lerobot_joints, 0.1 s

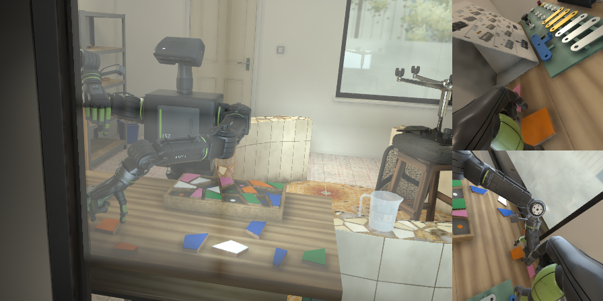R joints 116 50 -82 107 102 -76 21, 445 -138 244, 0 0 -100, 75 66 0, 24, tips 16 20 125, 15 73 126, 7 43 74, -10 41 66, -22 39 59. L joints 87 3 -82 41 109 -67 -50, 605 -51 32, 1 0 -100, -14 99 0, 45, tips 15 -5 125, 15 -88 126, 6 -44 74, -10 -40 66, -21 -39 59. Torso joints 321. Base. Camera 1626 455 559, -95 -17 -28, -19 98 5
{"right_j1.pos": 116.2, "right_j2.pos": 50.1, "right_j3.pos": -82.0, "right_j4.pos": 107.4, "right_j5.pos": 102.2, "right_j6.pos": -76.3, "right_j7.pos": 21.1, "right_grip.pos": 25, "right_thumb_x.pos": 15.5, "right_thumb_y.pos": 19.9, "right_thumb_z.pos": 124.5, "right_index_x.pos": 15.2, "right_index_y.pos": 73.5, "right_index_z.pos": 125.7, "right_middle_x.pos": 6.6, "right_middle_y.pos": 43.5, "right_middle_z.pos": 74.3, "right_ring_x.pos": -9.9, "right_ring_y.pos": 40.6, "right_ring_z.pos": 66.1, "right_little_x.pos": -21.6, "right_little_y.pos": 38.8, "right_little_z.pos": 59.4, "left_j1.pos": 87.1, "left_j2.pos": 3.3, "left_j3.pos": -81.7, "left_j4.pos": 41.2, "left_j5.pos": 109.0, "left_j6.pos": -67.1, "left_j7.pos": -49.8, "left_grip.pos": 47, "left_thumb_x.pos": 15.0, "left_thumb_y.pos": -5.5, "left_thumb_z.pos": 124.5, "left_index_x.pos": 14.6, "left_index_y.pos": -87.9, "left_index_z.pos": 125.8, "left_middle_x.pos": 5.8, "left_middle_y.pos": -43.9, "left_middle_z.pos": 74.1, "left_ring_x.pos": -9.6, "left_ring_y.pos": -40.0, "left_ring_z.pos": 65.8, "left_little_x.pos": -21.1, "left_little_y.pos": -39.2, "left_little_z.pos": 59.3, "t1.pos": 321.1, "forward.pos": 0.0, "left.pos": 0.0, "turn_left.pos": 0.0}

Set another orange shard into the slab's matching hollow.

{"right_j1.pos": 116.2, "right_j2.pos": 49.8, "right_j3.pos": -82.0, "right_j4.pos": 107.4, "right_j5.pos": 102.0, "right_j6.pos": -76.3, "right_j7.pos": 21.4, "right_grip.pos": 24, "right_thumb_x.pos": 15.6, "right_thumb_y.pos": 19.9, "right_thumb_z.pos": 124.5, "right_index_x.pos": 15.1, "right_index_y.pos": 72.6, "right_index_z.pos": 125.7, "right_middle_x.pos": 6.6, "right_middle_y.pos": 43.6, "right_middle_z.pos": 74.4, "right_ring_x.pos": -9.9, "right_ring_y.pos": 40.6, "right_ring_z.pos": 66.2, "right_little_x.pos": -21.5, "right_little_y.pos": 38.8, "right_little_z.pos": 59.9, "left_j1.pos": 87.0, "left_j2.pos": 3.8, "left_j3.pos": -81.7, "left_j4.pos": 41.7, "left_j5.pos": 109.0, "left_j6.pos": -67.1, "left_j7.pos": -49.7, "left_grip.pos": 47, "left_thumb_x.pos": 15.0, "left_thumb_y.pos": -5.3, "left_thumb_z.pos": 124.4, "left_index_x.pos": 14.6, "left_index_y.pos": -88.1, "left_index_z.pos": 125.8, "left_middle_x.pos": 6.3, "left_middle_y.pos": -43.5, "left_middle_z.pos": 73.7, "left_ring_x.pos": -9.7, "left_ring_y.pos": -40.0, "left_ring_z.pos": 65.6, "left_little_x.pos": -20.9, "left_little_y.pos": -39.2, "left_little_z.pos": 58.9, "t1.pos": 321.1, "forward.pos": 0.0, "left.pos": 0.2, "turn_left.pos": 0.0}
